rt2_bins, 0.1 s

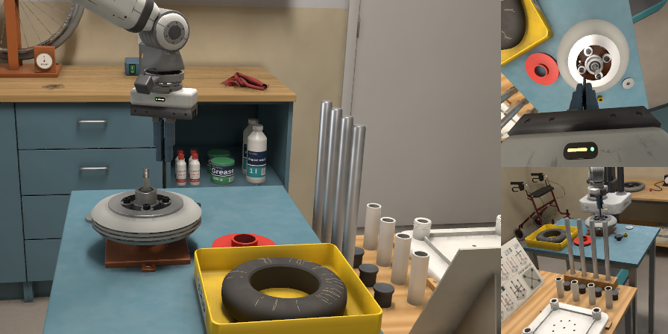R 581 251 180, 0 1 -100, -94 35 0, 5. Base. Camera 511 -932 534, 18 94 -30, 98 -18 4

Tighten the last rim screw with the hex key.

0 127 132 128 128 128 173 255 128 128 128
